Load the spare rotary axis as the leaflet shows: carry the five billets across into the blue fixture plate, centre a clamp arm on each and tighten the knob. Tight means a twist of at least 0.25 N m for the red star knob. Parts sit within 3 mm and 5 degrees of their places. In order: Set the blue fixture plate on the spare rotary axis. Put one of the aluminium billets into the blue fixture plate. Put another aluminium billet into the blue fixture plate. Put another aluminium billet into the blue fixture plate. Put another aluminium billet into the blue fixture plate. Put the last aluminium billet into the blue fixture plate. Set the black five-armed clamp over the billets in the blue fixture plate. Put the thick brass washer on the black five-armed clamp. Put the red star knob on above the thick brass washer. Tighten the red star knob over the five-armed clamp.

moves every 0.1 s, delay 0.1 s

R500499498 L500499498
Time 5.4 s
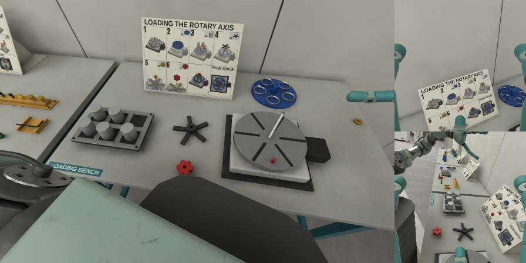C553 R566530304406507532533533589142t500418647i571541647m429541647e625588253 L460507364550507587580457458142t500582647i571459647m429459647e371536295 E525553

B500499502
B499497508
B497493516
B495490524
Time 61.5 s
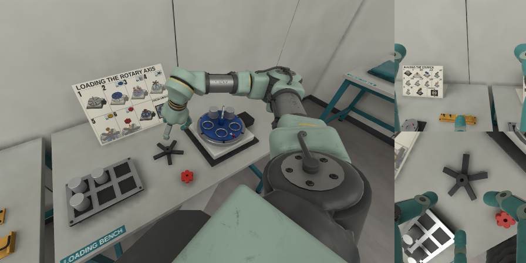C546 R470619365475594523561534428067t500459646i536521647m464521646e555569359 L362510235435507576567458561142t500582647i571459647m429459647e398538128 E454546

R437512452494510509500
R438512451494510509500e437525499
R438512452494510509500e436522495
R438512452494510509500e435515492
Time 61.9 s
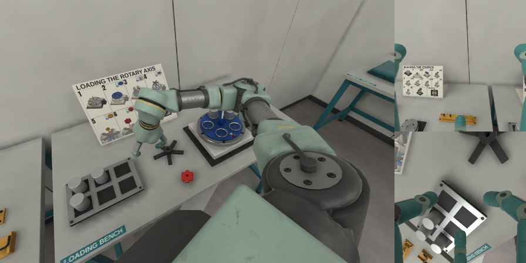C546 R451623350468593520549534420067t500459646i536521647m464521646e539576360 L362509235435507576567457561142t500582647i571459647m429459647e398538128 E454546

R437512453494510509500e435507490
R438511452494509509500e435500487
R438512452493509509500e437496485
R438511453493509509500e436495480
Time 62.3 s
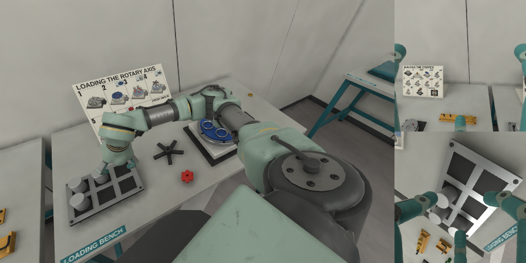C546 R425629331460590517534532412067t500459646i536521647m464521646e510579355 L362510235435507576567457561142t500582647i571459647m429459647e398538128 E454546

R439512454493510508500e437494476
R444510457493509508500e443494474
R451510462494508507500e451495474
R465511472496505506500e465498479
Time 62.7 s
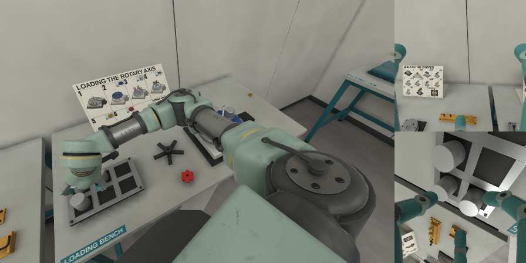C546 R405633315454588515521527406067t500459646i536521647m464521646e490577347 L362510235435507576567457561142t500582647i571459647m429459647e398538129 E454546

R478514482497503504500e478505484
R491510492
R498505497
hold
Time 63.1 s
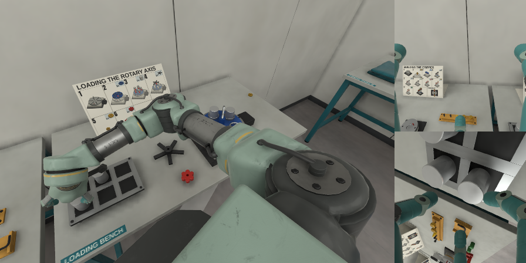C546 R398637311452587514518525405067t500459646i536521647m464521646e485578343 L363509235435507576567457561142t500582647i571459647m429459647e399538129 E454546

hold
hold
hold
hold
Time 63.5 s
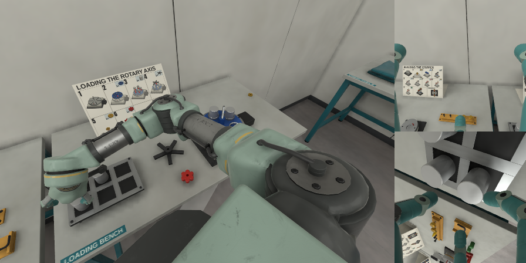C546 R398637311452587513518525405067t500459646i536521647m464521646e484578343 L363509235435507576567457561142t500582647i571459647m429459647e398538129 E454546

R502499501
R503499502
hold
hold
hold
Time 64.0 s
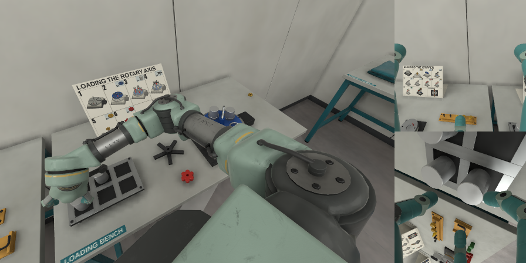C546 R399637311452587513518525405067t500459646i536521647m464521646e485578343 L363509235435507576567457561142t500582647i571459647m429459647e398538128 E454546

R502509500t500504500i497497500m503498500
R502519500i496497500m504498500
R502526500t500504500i496497500
R501525500t500504500i496498500m504498500
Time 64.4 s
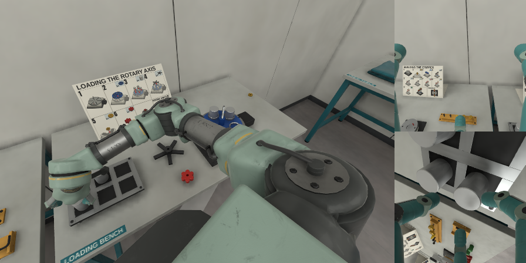C546 R399643311452587513518525405060t500462646i533519647m467520646e486582342 L363509235435507576567457561142t500582647i571459647m429459647e398538129 E454546

R502524500t500504500i495498500m504498500
R502521500t500504500i495498500m504498500
R502514500t500504500i496497500m503498500
R502506500500501500500t500504500i496497500m503498500
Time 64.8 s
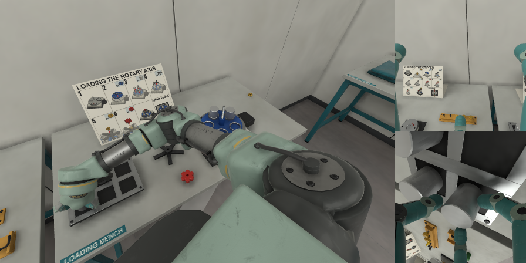C546 R399651311452587513518525405050t500467646i528516647m471517646e486587340 L363509235435507576567457561142t500582647i571459647m429459647e398538128 E454546

Rt500504500i496497500m503498500
R501499500t500499500i500499500m503498500
Rt500503499i495497498m504497499
Rt500510497i487493495m512493496
Rt500517494i480489491m518489492
R501497500t500517494i480489491m519489492
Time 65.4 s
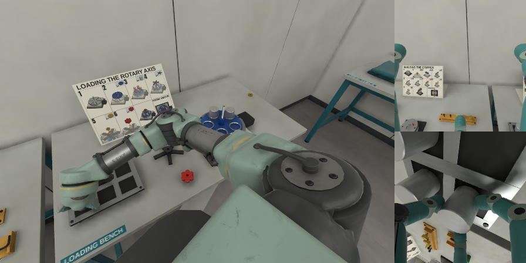C546 R399651311452587514517525405044t500469646i525514646m473516646e486587340 L363509235435507576567457561142t500582647i571459647m429459647e398538129 E454546

R501488500
R501479500m519488492
R501470500i484490492
R502466500i485490493m517487492
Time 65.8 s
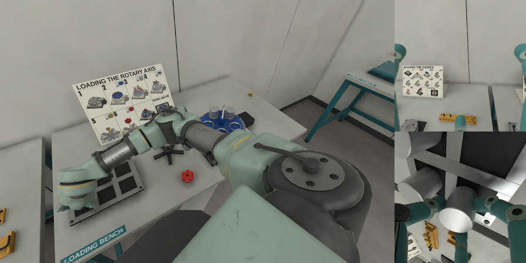C546 R399647311452587514517525405041t500471646i522513645m475516646e486584341 L363510235435507576567457561142t500582647i571459647m429459647e398538128 E454546

R502467500e495477506
R501472500
R501482500m516486492
hold
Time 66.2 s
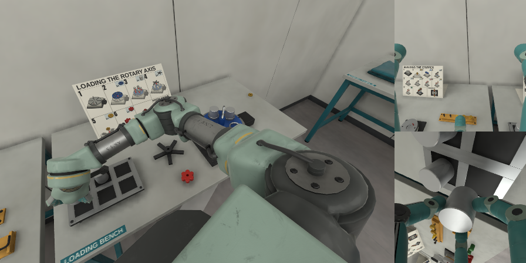C546 R399637311452587514517525405041t500470646i522513645m475516646e485577343 L363509235435507576567457561142t500582647i571459647m429459647e398538128 E454546

R502496500
hold
Ri486491494m516485492
R503498501
R513497508499502500500
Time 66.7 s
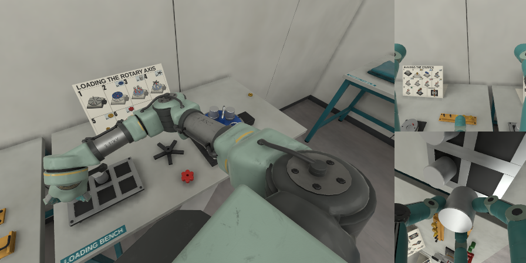C546 R399636311452587514517525405041t500470646i522513645m475516646e485577343 L363509235435507576567457561142t500582647i571459647m429459647e399538128 E454546

R525496518499505499500
R541495531498508498500t500516494i487490494m516484492
R553494540497510497500
R561494546496512497500
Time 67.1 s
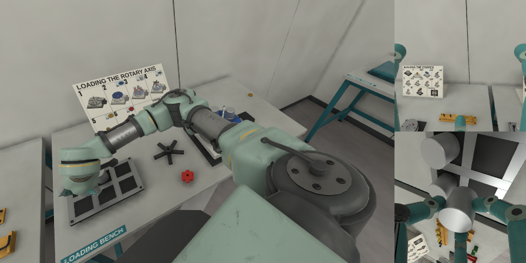C546 R411635321455588516510522403040t500470646i522513645m474515646e496576350 L363509235435507576567457561142t500582647i571459647m429459647e399538128 E454546

R564494547496513497500e560491526
R564494547497513497500e561490522
R563494547497513497500e561487518
R563494547497514496500m515484491
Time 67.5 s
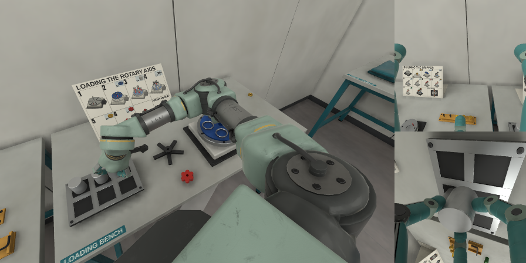C546 R430634335460590518497519402040t500470646i522513645m474515646e512574357 L363509235435507576567457561142t500582647i571459647m429459647e398538128 E454546

R563494548497514497500
R564493548498514497500
R564494548498513497500
R564494548498513497500
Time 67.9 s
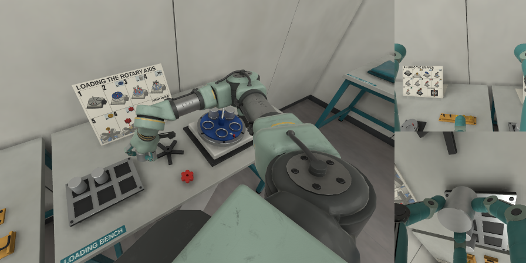C546 R452632352467592521481516403040t500470646i521513645m474514646e535570361 L362509235435507576567457561142t500582647i571459647m429459647e398538128 E454546

R564494548498514497500i489491495
R564494548499514498500e555485491
R563493548500514498500
R563494547500514498500
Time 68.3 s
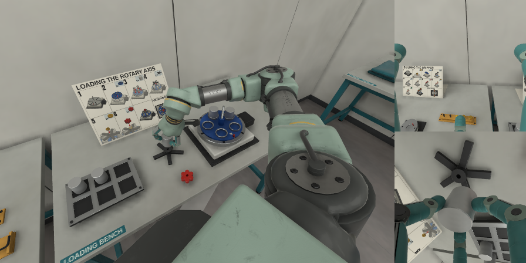C546 R474631370474593524466514407041t500470646i522512645m474514646e556566359 L362509235435507576567457561142t500582647i571459647m429459647e398538128 E454546

R563494547500514497500
R563494547500514498500
R562494547500514498500
R558496543500513498500
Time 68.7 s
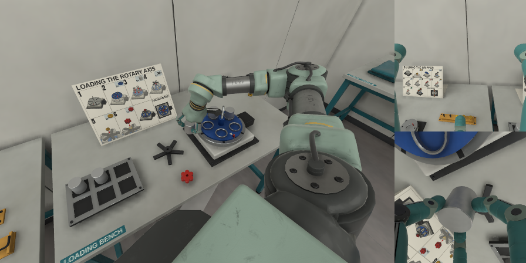C546 R495629387480594528451515414040t500470646i522512645m474514646e573561355 L362510235435507576567458561142t500582647i571459647m429459647e397538128 E454546

R550499536500511498500
R536506526501508499500i490491495m515484491
R522512516
R511511507
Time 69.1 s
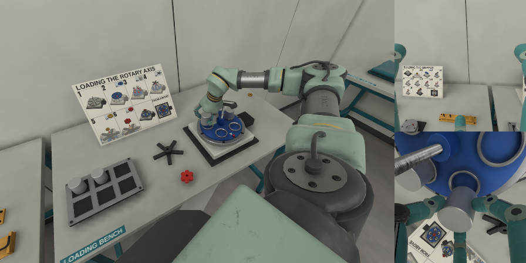C546 R512632400486594530441516421041t500470646i522512645m474514646e581559350 L362509235435507576567458561142t500582647i571459647m429459647e397538128 E454546

R504505502500501500500
R501499499
hold
Ri491491496
hold
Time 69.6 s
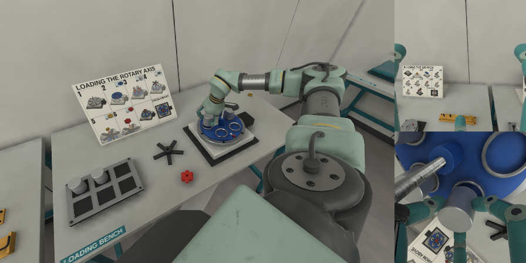C546 R513633401486594530440516422041t500470646i522512645m474514646e581560350 L362510235435507576567458561142t500582647i571459647m429459647e397538128 E454546

hold
R500498498
R499498498
hold
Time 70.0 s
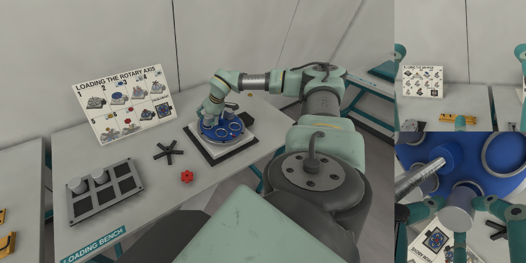C546 R513633401486594530440516422041t500470646i523512646m475514645e581560350 L362509235435507576567458561142t500582647i571459647m429459647e397538128 E454546

hold
hold
R501499497500500499500
R501500496499500498500
Rt499517493i491492496m514483491
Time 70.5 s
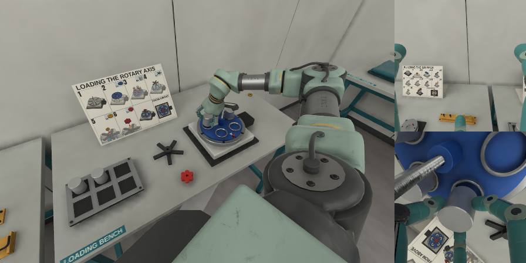C546 R513633400487595530440516422041t500470646i523512646m475514645e581560350 L362510235435507576567458561142t500582647i571459647m429459647e397538128 E454546

R500499498
R500502499
R500505499
R500508499
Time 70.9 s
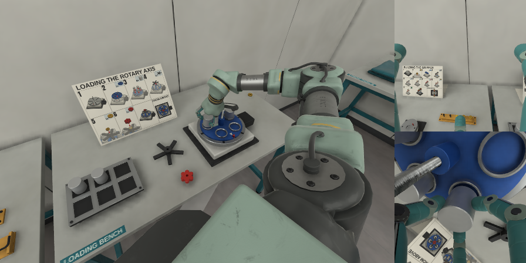C546 R513634400488595529440516421041t500469646i523512646m474513645e581560351 L362510235435507576567458561142t500582647i571459647m429459647e397538128 E454546

R500507499
R500505499
hold
hold
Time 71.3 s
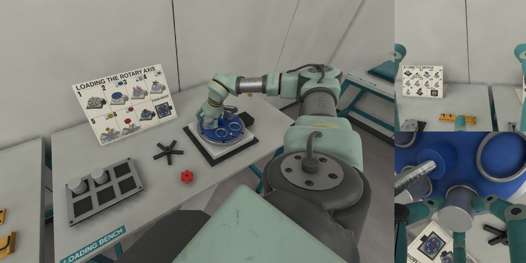C546 R513637400488595529440516421041t500469646i523512646m474513645e580561351 L362509235435507576567458561142t500582647i571459647m429459647e397538128 E454546

hold
Rt500509497i496496498m508492496
Rt500501500i499500500m501500500
Rt500499500i501501500m499501500
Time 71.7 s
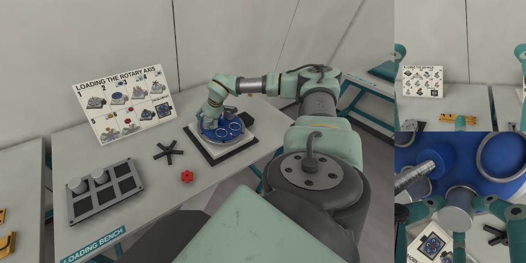C546 R513637400488595529440516421042t500469646i523512646m474513645e580561351 L362510235435507576567458561142t500582647i571459647m429459647e397538128 E454546

Rt500498500i502502500m498501500
R501498499500499499500t500497500i504502500m497501500
R500496499t500492500i510506500m493504500
R499483498500500500500t500491500i511507501m492506501
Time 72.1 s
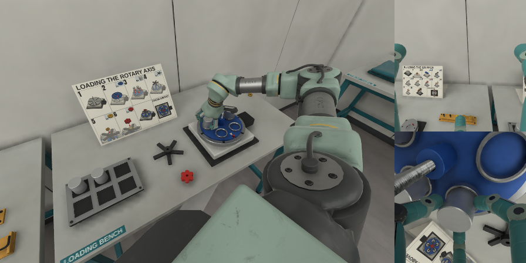C546 R513637400488595529441517421048t500465647i526514646m471515646e580561351 L362510235435507576567458561142t500582647i571459647m429459647e397538128 E454546

R494469496500500501500t500494500
R480458488500497501500t500498500
R462458477500493502500i502502500e485492509
R446470467501490502500e473497514
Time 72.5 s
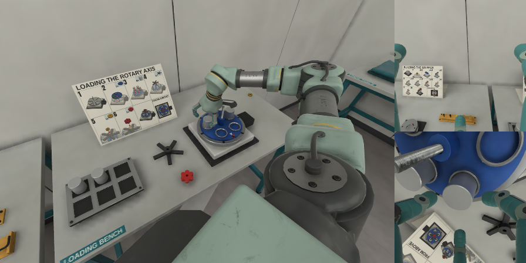C546 R509627398487595529442516420067t500458647i535520647m464520647e580559351 L362509235435507576567458561142t500582647i571459647m429459647e397538128 E454546

R437486462501488502500e464502517
R432499460501487502500e458507518
R431505460501487503500
R432508459502487503500
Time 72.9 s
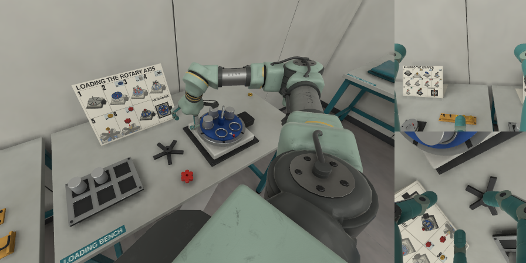C546 R487622385480594527454516413067t500458647i536521647m464520647e569559356 L362509235435507576567458561142t500582647i571459647m429459647e398538128 E454546

R432509459502487504500
R432509458502487504500
R432509459502488504500e439514507
R432509459503488503500e436512504
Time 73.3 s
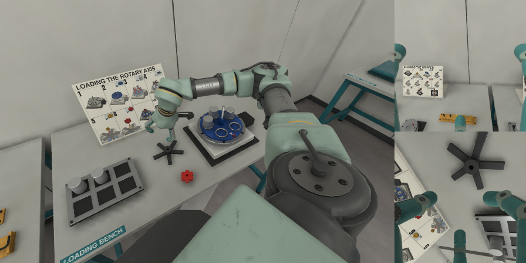C546 R459626369472592526469516406068t500458647i536521647m464520647e546565361 L362509235435507576567457561142t500582647i571459647m429459647e398538128 E454546

R432509459503487503500
R432509459503487503500
R432509459504487504500
R432509460504488504500
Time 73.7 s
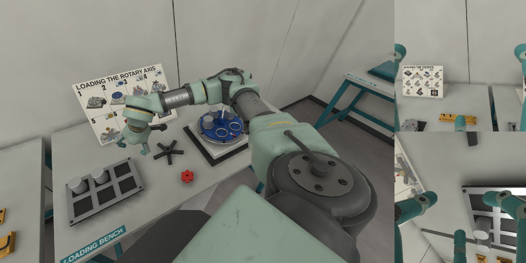C546 R435630354465590524483519403068t500458647i536521647m464520647e523570360 L362509235435507576567457561142t500582647i571459647m429459647e398538128 E454546

R434509460504488504500
R439508463504489504500e442511480
R447508467504490503500e451509480
R461510476503493503500e462509482
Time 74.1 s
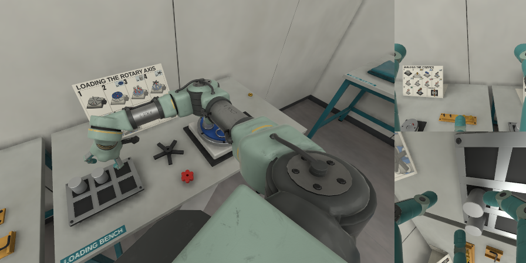C546 R415633342459588523494523403068t500458647i536521647m464520647e507574355 L362509235435507576567457561142t500582647i571459647m429459647e398538128 E454546

R475513485502495502500
R489510493
R497505497
hold
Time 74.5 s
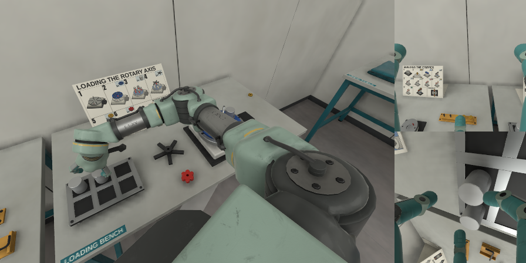C546 R406637337456587523500525403068t500458647i536521647m464520647e497576351 L363509235435507576567457561142t500582647i571459647m429459647e399538128 E454546

hold
hold
hold
hold
hold
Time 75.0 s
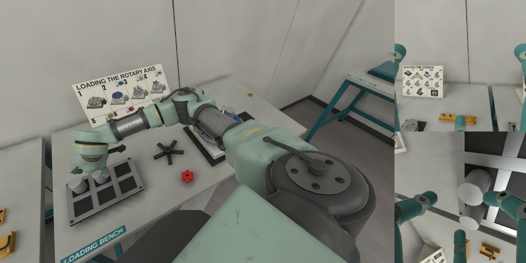C546 R405637337456587523500525403068t500458647i536521647m464520647e496577350 L362509235435507576567457561142t500582647i571459647m429459647e398538128 E454546

R503499501
hold
hold
hold
R502508500t500504500i496498500m504498500
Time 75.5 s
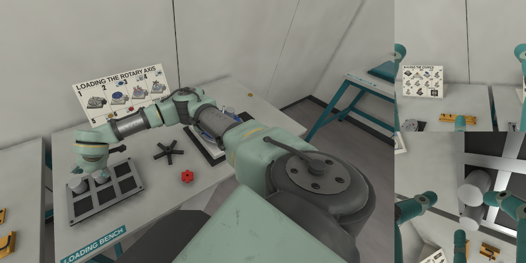C546 R406638337456587523500525403068t500458647i536521647m464520647e497577350 L363509235435507576567457561142t500582647i571459647m429459647e398538128 E454546

R502518500t500505500m505498500
R502525499t500505500i496497500
R502525499t500505500i496497500m505498500
R502523499t500505500i496497500m504497500
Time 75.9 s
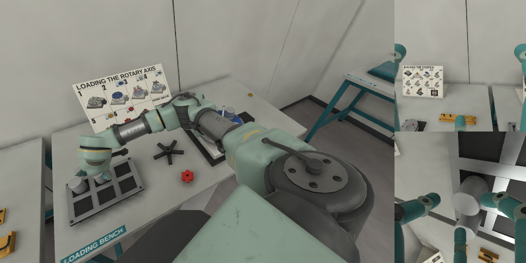C546 R406644337456587523500525403058t500463647i532519647m468519647e497580349 L362509235435507576567457561142t500582647i571459647m429459647e398538128 E454546

R502521500t500505500i495498500m504497500
R501513500t500505500i495498500m504497500
Rt500505500i495498500m505498500
R501500500t500501500i496497500m501500500
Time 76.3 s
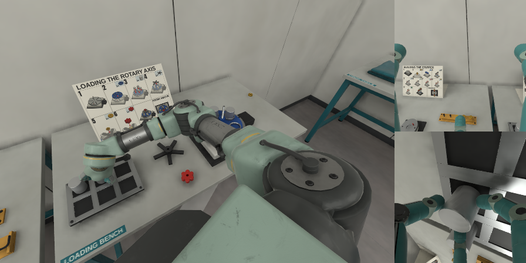C546 R406651337456587523500525403046t500469647i527516647m473516647e497586347 L363509235435507576567457561142t500582647i571459647m429459647e398538128 E454546

Rt500504499i496497499m505497499
Rt500510496i488493495m513492495
Rt500517494i481489491m520488491
Rt500517494i480489491m521488490
R501497500
R501489500t500516494
